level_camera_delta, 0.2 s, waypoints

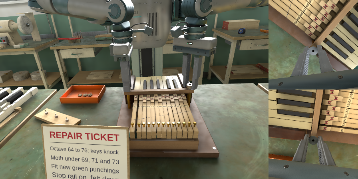R -44 276 572, 0 100 0, -9 0 -100, 25. L 184 275 556, 0 100 0, -68 0 73, 24. Camera 372, -3 45 89, 100 7 0

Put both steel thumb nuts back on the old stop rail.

R499501500500502500475 L500502500500502500476
